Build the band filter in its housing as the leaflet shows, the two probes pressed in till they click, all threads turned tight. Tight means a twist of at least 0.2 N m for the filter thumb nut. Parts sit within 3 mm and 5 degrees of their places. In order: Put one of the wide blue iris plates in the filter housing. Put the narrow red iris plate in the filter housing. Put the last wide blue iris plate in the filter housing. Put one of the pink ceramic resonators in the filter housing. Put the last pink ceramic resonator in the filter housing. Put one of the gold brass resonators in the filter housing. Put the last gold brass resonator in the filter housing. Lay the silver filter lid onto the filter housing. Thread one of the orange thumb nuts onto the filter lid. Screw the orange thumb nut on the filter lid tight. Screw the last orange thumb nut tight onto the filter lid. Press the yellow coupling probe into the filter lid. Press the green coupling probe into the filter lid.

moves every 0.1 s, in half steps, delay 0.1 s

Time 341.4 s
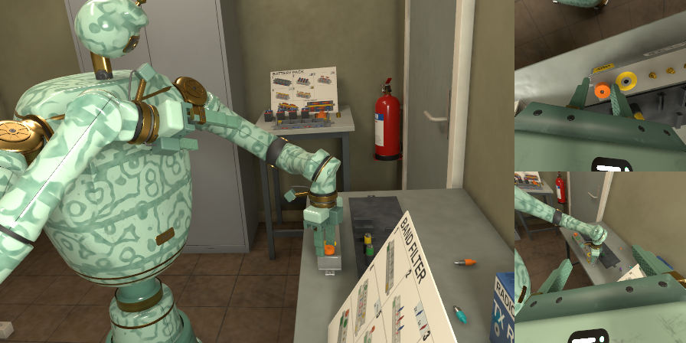C519 R476546441571536561571457443110e393571372 L530641488499600501564499577039e507594556

L513498471
L498498466
L482498465
L465500470
L458500490
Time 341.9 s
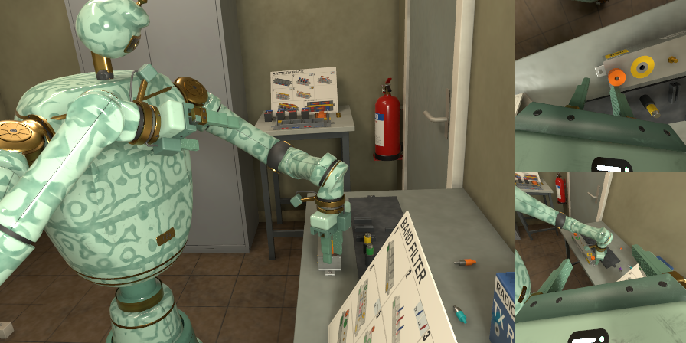C519 R477546441571536561571457443110e393571372 L531641480500600502565499576039e508595548

L457498510
L463500526
L471500531
L484500533
L498500538
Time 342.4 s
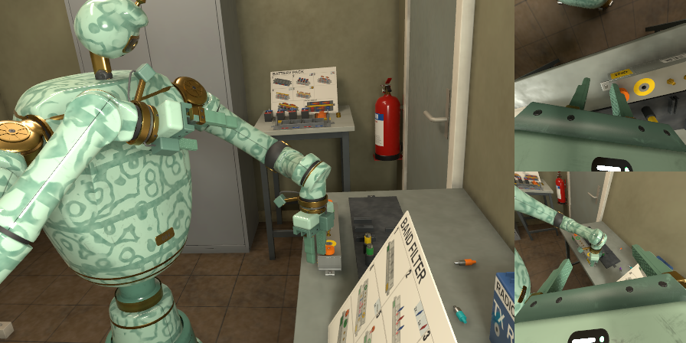C519 R476546441571536561571457443110e393571372 L522641484500600501565500576038e507595554

L514500539
L527500531
L533500512e500500500
L534500494
L533500482
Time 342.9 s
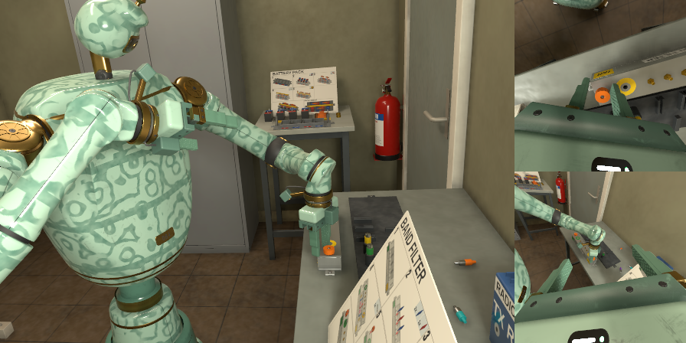C519 R476546441571536561571457444110e393571372 L527641490499600501564499577039e507595558

L529498473
L517498471
L504498466
L486498463
L469500469
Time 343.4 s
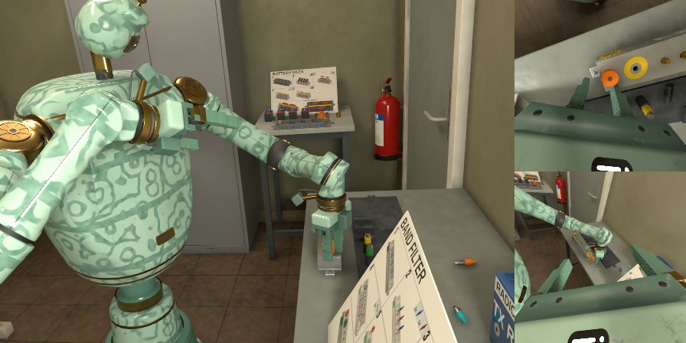C519 R477546441571536561571457444110e393571372 L533641482500600502564499577039e508594550

L461500486
L460498506
L461498522
L469498529e493506530
L478500533
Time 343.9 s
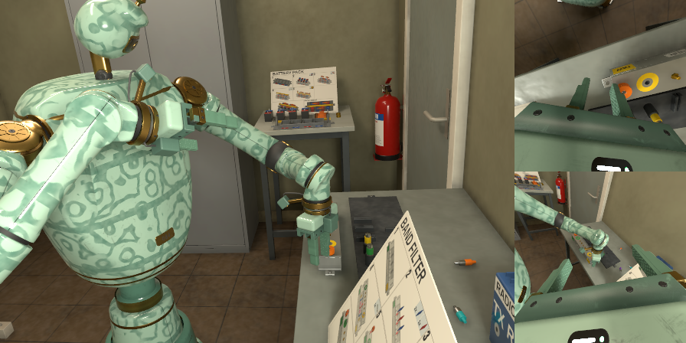C519 R476546441571536561571457443110e393571372 L523641481500600501565499576038e507595550

L490500540
L510500545
L526500543
L541500518
L546500492
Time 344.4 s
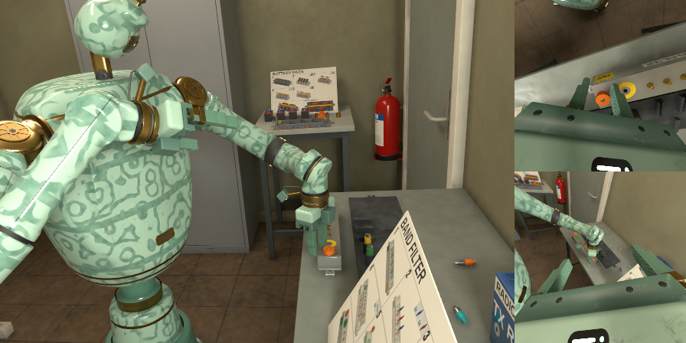C519 R476546441571536561571457444110e393571372 L526641491500600501564499577039e506595559

L531498487
hold
hold
hold
hold
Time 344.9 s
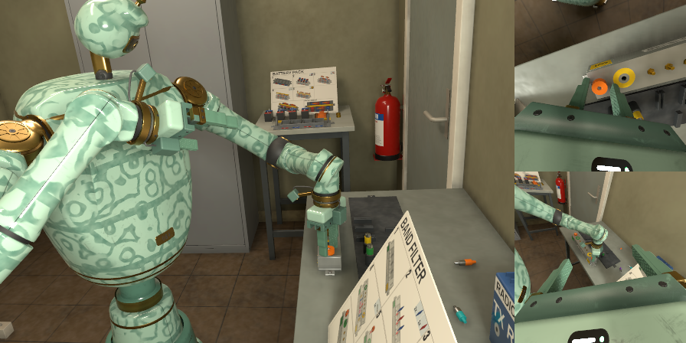C519 R476546441571536561571457443110e393571372 L531641489499600501564499577039e507594556

hold
L500500500500500500462
L500500502500506498500
L500498502500540498500e494508498
L500498502500578500500
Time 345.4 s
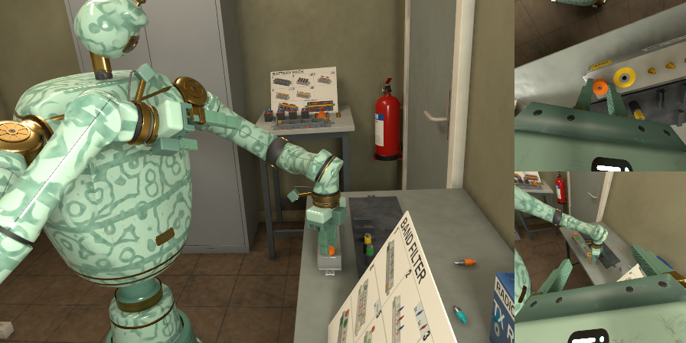C519 R476546441571536561571457443110e393571372 L531641489500600501569499572026e507594556

L500498502500594500500
L500498502500596498500
L500498502500596498500e494508496
L500498502502594498500
L500498502502596498500
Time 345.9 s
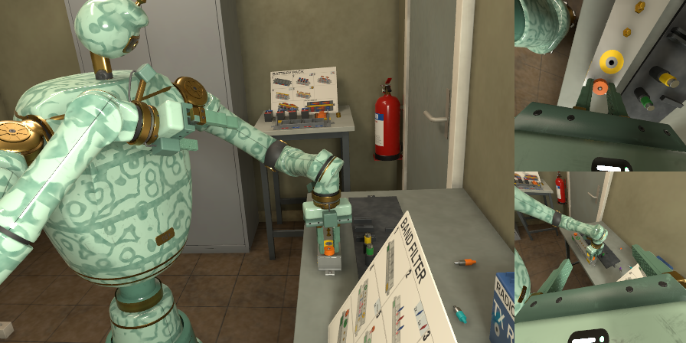C519 R476546441571536561571457443110e393571372 L531641489499600501600501493026e506596556

L498498502500598498500
L498498502500596500500e494510498
L498498502500598500500
L498498502500600500500
L496498500500600498500
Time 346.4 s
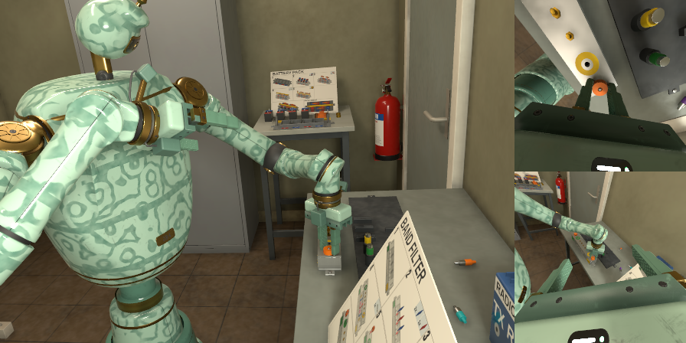C519 R476546441571536561571457443110e393571372 L532641489500600501557501418027e505598555

L494498500500598500500e492508496
L494498502502594500500
L496500504502558500500
L498500504500522500500
hold
